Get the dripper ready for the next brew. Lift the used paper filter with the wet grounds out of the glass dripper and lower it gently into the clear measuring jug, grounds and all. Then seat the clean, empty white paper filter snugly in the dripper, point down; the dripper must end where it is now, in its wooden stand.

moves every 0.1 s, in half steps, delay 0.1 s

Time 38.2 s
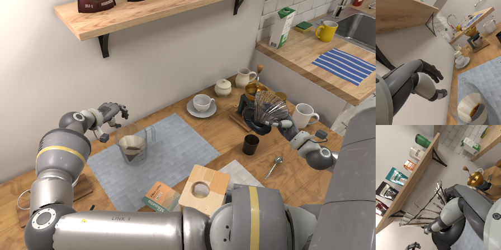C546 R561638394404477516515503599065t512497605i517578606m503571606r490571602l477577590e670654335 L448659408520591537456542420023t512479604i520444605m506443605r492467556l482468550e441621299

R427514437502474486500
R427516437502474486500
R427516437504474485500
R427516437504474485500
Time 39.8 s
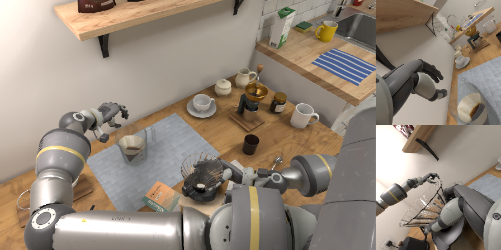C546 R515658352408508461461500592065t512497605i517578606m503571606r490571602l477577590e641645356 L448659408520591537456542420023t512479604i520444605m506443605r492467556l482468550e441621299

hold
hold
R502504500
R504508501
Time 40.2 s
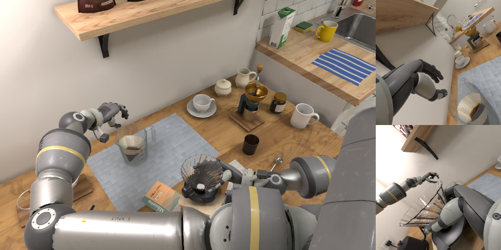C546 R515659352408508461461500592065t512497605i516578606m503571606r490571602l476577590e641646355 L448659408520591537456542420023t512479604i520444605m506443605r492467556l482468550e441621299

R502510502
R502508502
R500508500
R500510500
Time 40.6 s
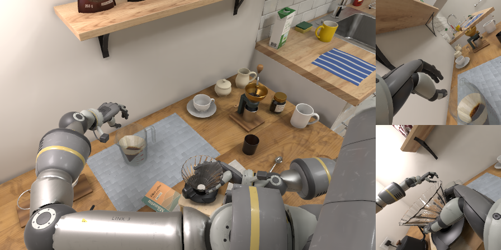C546 R515661352408508461461500592065t514497605i516578606m503571606r490571602l476577590e641648354 L448659408520591537456542420023t512479604i520444605m506443605r492467556l482468550e441621299

hold
Rt498525501i500479500l499500500
Rt496525501l499499501
hold
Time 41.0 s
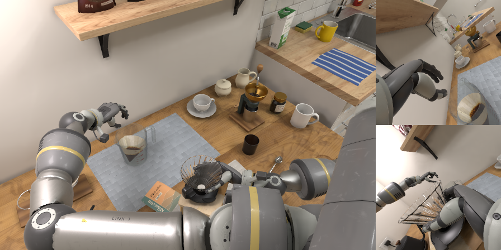C546 R515661353408508461461500592064t516498605i517578606m503571606r490571602l477577590e641648354 L448659408520591537456542420023t512479604i520444605m506443605r492467556l482468550e441621299

hold
R502500498t495525501i501479500l499499500
R502494498
R501494494
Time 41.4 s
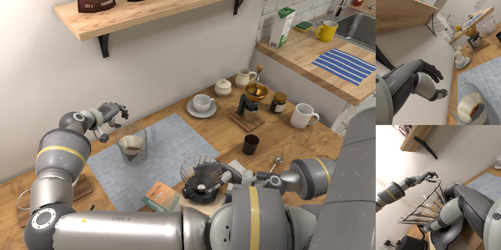C546 R515661352408509461461500592064t514498605i517578606m503571606r490571602l477577591e641648354 L448659408520591537456542420023t512479604i520444605m506443605r492467556l482468550e441621299

R501496492
R501498494i500480500l499498501
R502502498
R500504498t503525501l498498501
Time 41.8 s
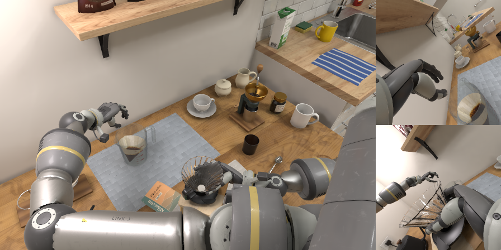C546 R515660351408509461461500592064t509498605i517578606m503571606r490571602l478577590e641647355 L448659408520591537456542420023t512479604i520444605m506443605r492467556l482468550e441621299

R500506498t502518501i500485500m500494499l498500500
Rt500506501i500495501m500498500l499501500
R498502500t498499500i500500501m500501500l500501500
R498504502t498499500i500500501r500501500l500501500
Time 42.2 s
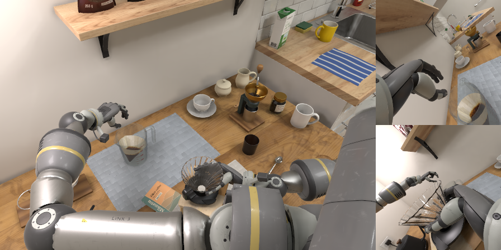C546 R516661351408508461461500592064t511498605i517579606m503571606r490571602l478576591e641648354 L448659408520591537456542420023t512479604i520444605m506443605r492467556l482468550e441621299

R499506504t498499500i500499500m500501500r500502500l500501500
R495506507497500507500t499499500i500499500m500501500r500502500l499502499
R493506509495500509500t500497499i500501500m500503500r500504500l499504499
R494506513497500507500t501496499i501507499m500508499r500508500l498507497
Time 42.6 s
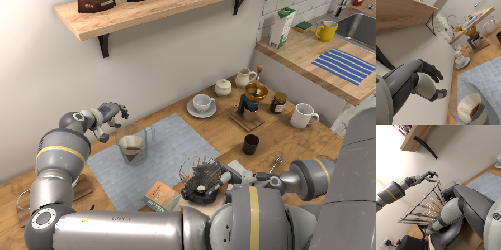C546 R515662352408507461461500592068t509496605i517581606m503573606r490573602l479578590e641650353 L448659408520591537456542420023t512479604i520444605m506443605r492467556l482468550e441621299

R496500513t502495499i501509498m500512499r500510500l497511494
R496500511t503496499i501506498m500513499r500514500l498509495
R496498511t503497499i500502499m500510499l499504498
R496500511t504498500
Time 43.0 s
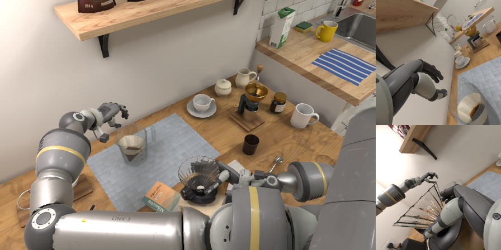C546 R514663355408504461461500592081t510490603i518589604m503586606r490586602l477586587e640654351 L448659408520591537456542420023t512479604i520444605m506443605r492467556l482468550e441621299

R495500509t504499500
R495500507m500501500
R497498507t503502501
R497500505t503503501
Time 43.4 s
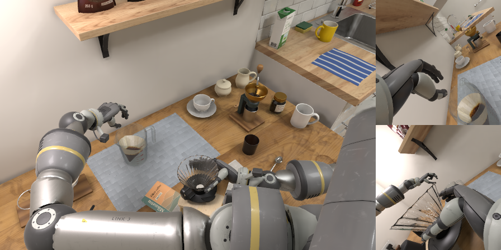C546 R513662357408504461461500592081t512486602i518589604m503589605r490590602l476588586e639654351 L448659408520591537456542420023t512479604i520444605m506443605r492467556l482468550e441621299

R498500502t502504501
R501500496t501504501
R506500489
R508500485t501503501
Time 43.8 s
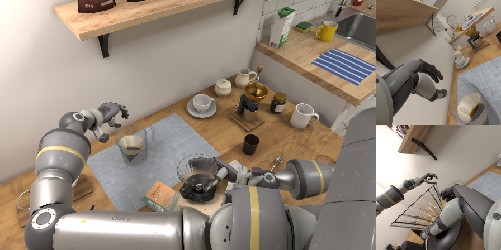C546 R513662356408504461461500592081t514488603i518589604m503590605r490590602l476588586e640654351 L448659408520591537456542420023t512479604i520444605m506443605r492467556l482468550e441621299

R507500483t500503501
R506500485
R504500487
R503500493
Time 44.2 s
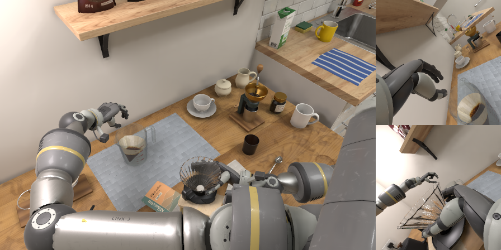C546 R514662353408504461461500592081t513491603i518589604m503590605r490590602l476588586e641654351 L448659408520591537456542420023t512479604i520444605m506443605r492467556l482468550e441621299

R502500498t501501500
Rt501501500
hold
Rt501501500
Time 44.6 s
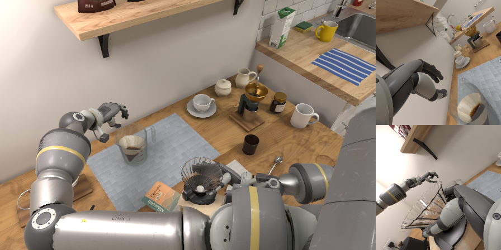C546 R515662352408504461461500592081t513491603i518589604m503590605r490590602l476588586e641654351 L448659408520591537456542420023t512479604i520444605m506443605r492467556l482468550e441621299

R504500501
R520498511t501502500
R538496522
R551492526
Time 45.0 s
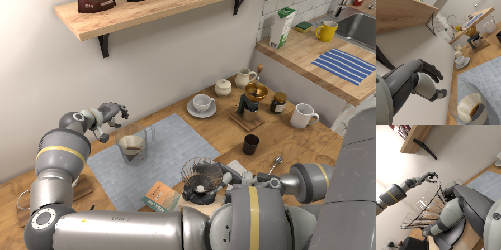C546 R516662353408504461461500592081t513492603i518589604m503590605r490590602l476588586e643654351 L447659408520591537456542420023t512479604i520444605m506443605r492467556l482468550e441621299

R557488525
R568480529t499497500
R576472532t499496500
R581468533
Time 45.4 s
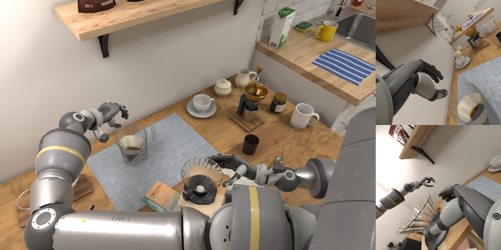C546 R529660359408504461461500592081t514493603i518589604m503590605r490590602l476588586e655651347 L447659408520591537456542420023t512479604i520444605m506443605r492467556l482468550e441621299

R576470530
R559478523
R537484516
R517492507
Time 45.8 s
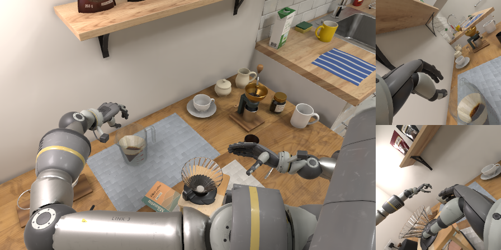C546 R545653366408504461461500592081t513489603i518589604m503590605r490590602l476588586e670647340 L448659408520591537456542420023t512479604i520444605m506443605r492467556l482468550e441621299

hold
hold
L497500496
L487504484502494500500
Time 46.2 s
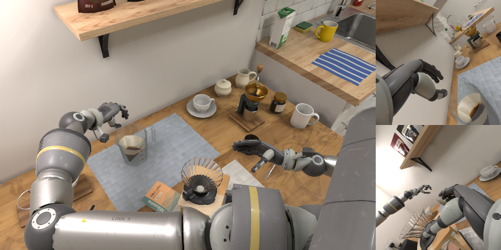C546 R547652367408504461461500592081t513489603i518589604m503590605r490590602l476588586e670648339 L448659408520591537456542420023t512479604i520444605m506443605r492467556l482468550e441621299

L474510468502486500500
R500500500 L457518450502476500500
L447522438504472499500
L442524431504470499500
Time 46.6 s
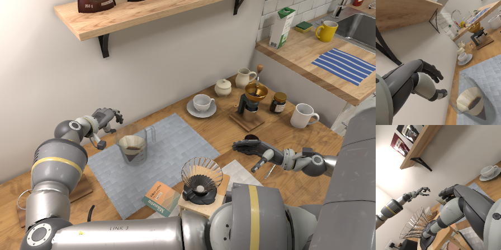C546 R547652367408504461461500592081t513489603i518589604m503590605r490590602l476588586e670648339 L442661402516590540465543417023t512479604i520444605m506443605r492467556l482468550e441623291

L440524429504468499500i500499500
L440524429504466499500
L440524429502468500500e519512432
L438524429502468500500
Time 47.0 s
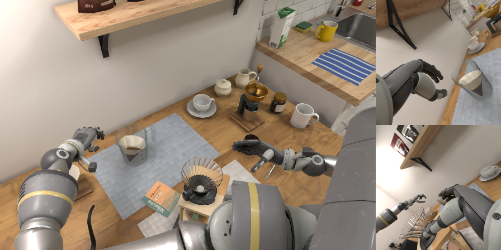C546 R547652367408504461461500592081t513489603i518589604m503590605r490590602l476588586e670648339 L428667385505589546488546412023t512479604i520443605m506443605r492467556l482468550e445626271

L438524429504468499500
L440524429504468499500
L442524429504468499500
L442524433502468500500
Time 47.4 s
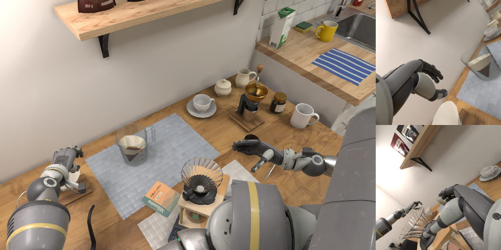C546 R547652367408504461461500592081t513489603i518589604m503590605r490590602l476588586e670648339 L414672370494588548509548413023t512479604i520443605m506443605r492467556l482468550e450627259

L447522438502472500500m499499500
L460518454502478500500
L472512468502486502500
L485506484500492502500
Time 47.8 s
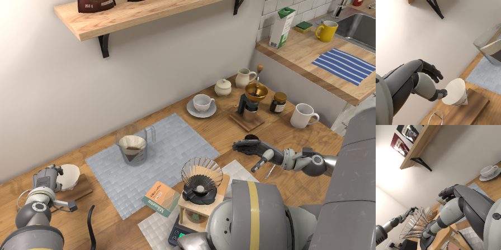C546 R547652367408504461461500592081t513489603i518589604m503590605r490590602l476588586e670648339 L404676358486587548526550417024t512479604i520443605m505442605r492467556l482468550e453628253

hold
hold
hold
L494510503500508498500e505536505
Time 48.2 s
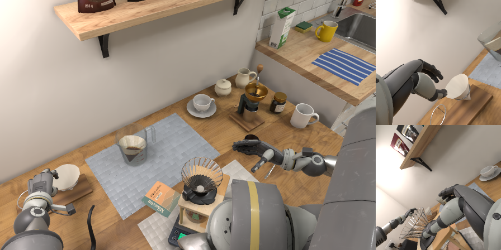C546 R547652367408504461461500592081t513489603i518589604m503590605r490590602l476588586e670648339 L402676356484587547527550418024t512479604i520443605m505442605r492467556l482468550e453627253

L491520506498516498500e507562515
L485532507496522501500m500501500
L483536509496528501500
L484536511496530499500
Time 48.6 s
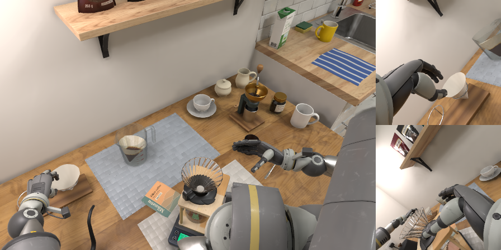C546 R547652367408504461461500592081t513489603i518589604m503590605r490590602l476588586e670648339 L401680357489587547519549415024t512479604i520443605m505442605r492467556l482468550e454638256

L483536509496528499500t500499500
L483536509496526499500i500501500
L485536509498524500500
L490534512498516500500
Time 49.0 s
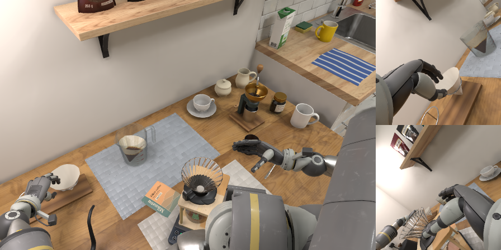C546 R547652367408504461461500592081t513489603i518589604m503590605r490590602l476588586e670648339 L397689359501589546499546411022t512478604i520443605m505443605r492467556l482468550e451647271

L496532515498508500500
L500530514
L500526512
L499516508
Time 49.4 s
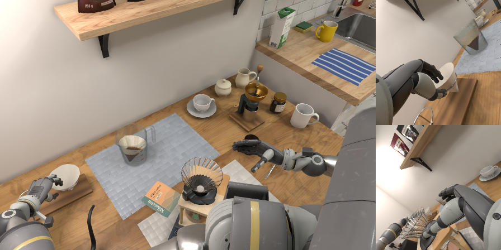C546 R547652367408504461461500592081t513489603i518589604m503590605r490590602l476588586e670648339 L396696362503589545493545411022t512478604i520444605m505443605r492467556l482468550e451649278

hold
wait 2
Lt500497500i500503500m500503500
Lt500495500i500505500m500505500
hold
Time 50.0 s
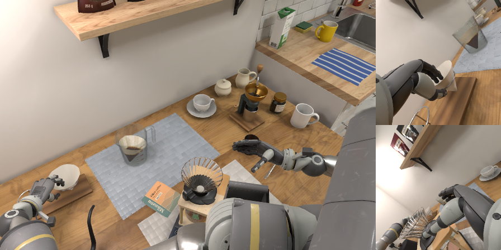C546 R547652367408504461461500592081t513489603i518589604m503590605r490590602l476588586e670648339 L396697363503589545493545411021t512477604i520444605m505444605r492467556l482468550e451649278

Lt500495500i500505500m500505500
Lt500496500i500505500m500505500
Lt500496500i500505500m500505500
Lt500496500i500505500m500505500
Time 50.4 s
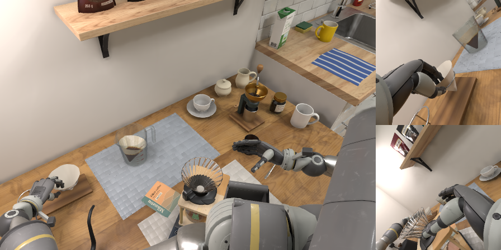C546 R547652367408504461461500592081t513489603i518589604m503590605r490590602l476588586e670648339 L396697363503589545493545411008t512471605i520451605m505451605r492467556l482468550e451649278

Lt500495500i500505500m500505500
Lt500495500i500505500m500505500
hold
Lt501495498i499503499m500501499r500500499
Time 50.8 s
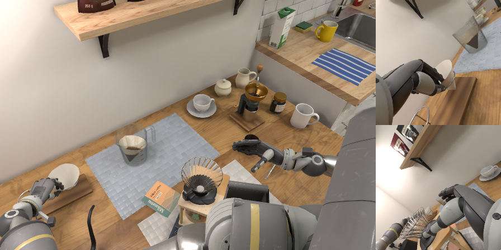C546 R547652367408504461461500592081t513489603i518589604m503590605r490590602l476588586e670648339 L396697363503589545493545411000t513468605i521455606m505455606r492467556l482468550e451649278

Lt501490496i498504498m500503497r500500498l500499498
Lt501487494i498505497m500505496r500500497l501500498
Lt501488495
Li498507498m500506498r500500498l501500498
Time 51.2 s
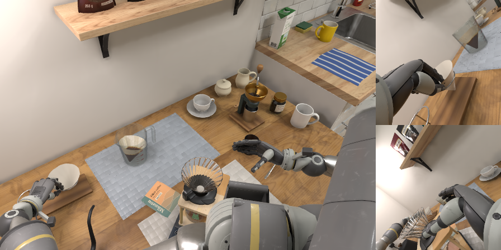C546 R547652367408504461461500592081t513489603i518589604m503590605r490590602l476588586e670648339 L396697363503589545493545411000t513466604i520456606m505455605r492466554l482467549e451649278

Li498507498r500500498
Lr500500498l501500498
hold
Lm499506497r500500498l500500498
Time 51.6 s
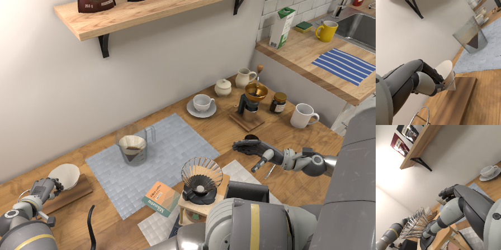C546 R547652367408504461461500592081t513489603i518589604m503590605r490590602l476588586e670648339 L396697363503589545493545411000t512466604i520456606m506456605r492467552l483467547e451649278

hold
hold
Lt502488496r500499498l500499498
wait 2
L500482500
L500460500r500499499l500499499e497486484
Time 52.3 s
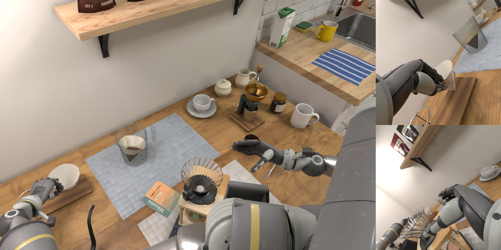C546 R547652367408504461461500592081t513489603i518589604m503590605r490590602l476588586e670648339 L396697363503589545493545411000t513467604i520456606m506456605r492466548l482466544e451649278

L499440496
L500430490
L508414487500504500500
L518402485500510498500r499499499e494456466
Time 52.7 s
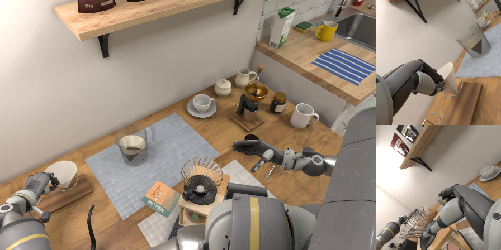C546 R547652367408504461461500592081t513489603i518589604m503590605r490590602l476588586e670648339 L396684362503589545493545411000t513466604i520456606m506456605r492465547l482465543e449641271

L537406490502520498500e498468474
L556418495502530500500e497474482
L565430499502536500500e496478490
L569436501500538498500e495478497
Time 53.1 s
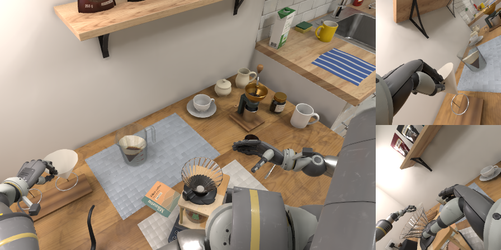C546 R547653367408504461461500592081t513489603i518589604m503590605r490590602l476588586e670648339 L404666360510589545481546413000t513466604i520456606m506456605r491464547l482465543e449636267

L569440501500538498500e494482503
L569442503502538498500e495484505
L572442504502538498500e493486509
L571446502500538498500e494486511
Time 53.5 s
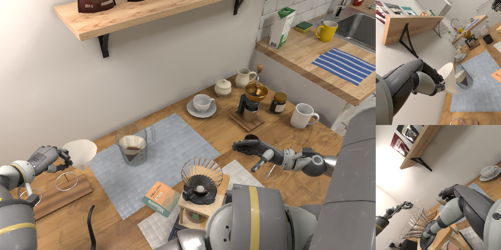C546 R547652367408504461461500592081t513489603i518589604m503590605r490590602l476588586e670648339 L419653360522589541458546422000t513466604i520456606m506456605r491464547l482465543e448632267

L573450500500538498500e494490513
L573452500502538498500e492488515
L575454500502538498500e493492517
L577460497500536498500e494494515
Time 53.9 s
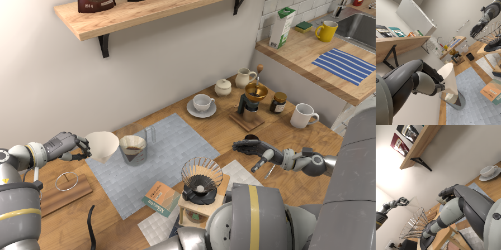C546 R547652367408504461461500592081t513489603i518589604m503590605r490590602l476588586e670648339 L436642360533588533438547437000t513466604i520456606m506456605r491464547l482465543e446629270

L577464497500536498500e493494519
L579468499502538498500e493490519
L581474497502538498500e493492521
L580478495500538498500e494496523
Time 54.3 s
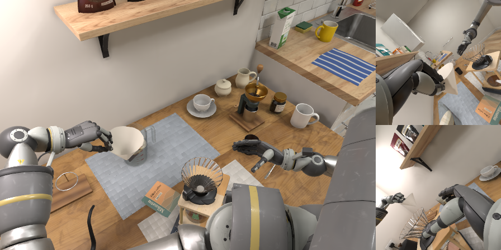C546 R547652367408504461461500592081t513489603i518589604m503590605r490590602l476588586e670648339 L455633359543588522423548459000t513466604i520456606m506456605r491464547l482465543e444627275

L582480495500538498500e493496530
L584484494500538498500e493492530
L586488492502536498500e493488532
L586490492502536498500e493488534
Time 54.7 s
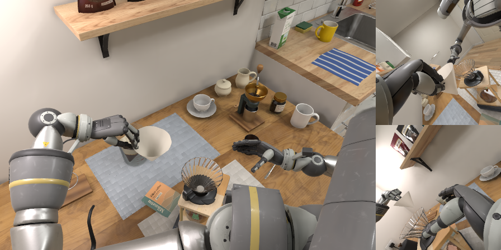C546 R547652367408504461461500592081t513489603i518589604m503590605r490590602l476588586e670648339 L473629357548587509415549482000t513466604i520456606m506456605r491464547l482465543e443626281

L586490492502536498500e494488536
L586490492500536500500e493486544
L584492492500536500500e494482550
L578490491502534498500e496480549
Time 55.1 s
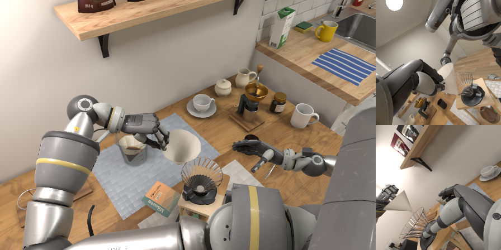C546 R547652367408504461461500592081t513489603i518589604m503590605r490590602l476588586e670648339 L492627355549587496413549506000t513466604i520456606m506456605r491464547l482465543e441623290

L560494494500526498500
L542496499500518498500
L522498498
L506498497500502500500
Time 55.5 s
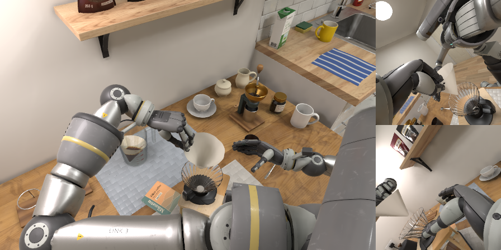C546 R547653367408504461461500592081t513489603i518589604m503590605r490590602l476588586e670647340 L504626354548587487416550522000t513466604i520456606m506456605r491464547l482465543e441620296

hold
hold
hold
hold
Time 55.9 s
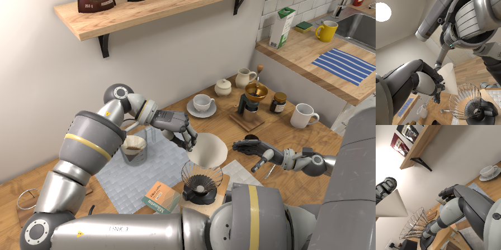C546 R547653367408504461461500592081t513489603i518589604m503590605r490590602l476588586e670648340 L504625354548587487416550522000t513466604i520456606m506456605r491464547l482465543e441620297

L500522500
L502544500
L502560498
L500566498
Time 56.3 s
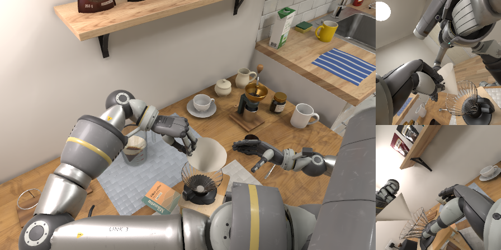C546 R547652367408504461461500592081t513489603i518589604m503590605r490590602l476588586e670648340 L504633354548587487416550522000t513466604i520456606m506456605r491464547l482465543e441620295

L500562500e499508492
L500552500t501489496i499506497
L500538500
L500530500
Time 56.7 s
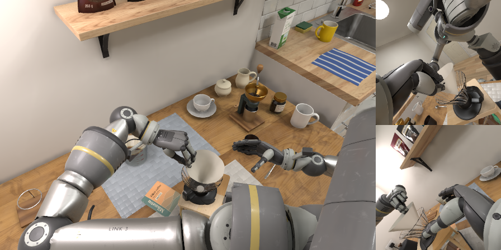C546 R547652366408504461461500592081t513489603i518589604m503590605r490590602l476588586e670648339 L504645353549587487416550522000t513466604i520456605m506456605r491464547l482465543e441621294

L500526502
L500522500
L500512498
L500504500i498505498
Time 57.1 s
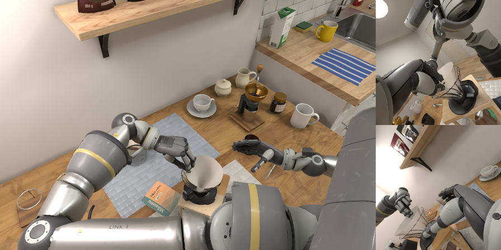C546 R547652367408504461461500592081t513489603i518589604m503590605r490590602l476588586e670648339 L504649354548587487416550522000t513466604i520456605m506456605r491464547l482465543e441621294

hold
hold
L502498500t501492498i499504499m499504498
L506496499t500497499i500501499m500502499
